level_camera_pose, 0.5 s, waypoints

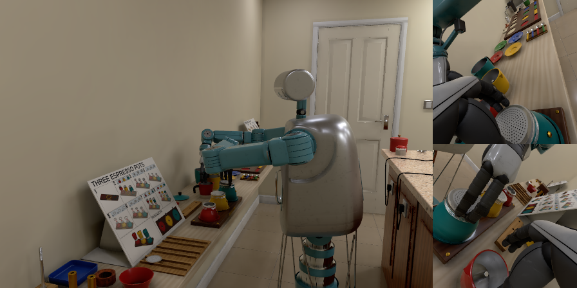R -52 447 1736, 0 100 0, -18 0 -98, 87, tips 15 -5 125, 24 98 126, 6 97 126. L 52 441 1655, 6 100 5, 30 3 -95, 67, tips 15 -5 125, 24 -87 126, 6 -88 125. Base. Camera 551, 0 16 99, 100 0 0
R487612684500600500482500402087t500500500i500500500m500500500 L513610664506600505530503405067t500500500i500500500m500500500 B500500500

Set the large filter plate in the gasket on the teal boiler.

L513611664506600505530503405074t500503500i500497500m500497500
